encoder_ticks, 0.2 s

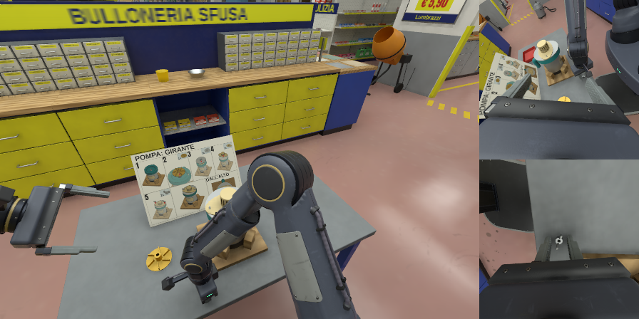R joints -26 53 8 112 -44 35 147, 353 11 14, -1 0 -100, 96 26 -1, 31. L joints 23 10 4 94 38 86 42, 424 211 349, 8 -86 -51, -90 15 -40, 110. Torso joints 460. Camera 57 -21 738, 78 -21 -60, -26 -97 0
1751,2647,2145,3328,1548,2445,3726,31,2307,2164,2099,3112,2480,3028,2530,110,460

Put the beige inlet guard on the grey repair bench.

1756,2621,2159,3330,1566,2467,3713,31,2307,2164,2099,3112,2480,3028,2530,110,460
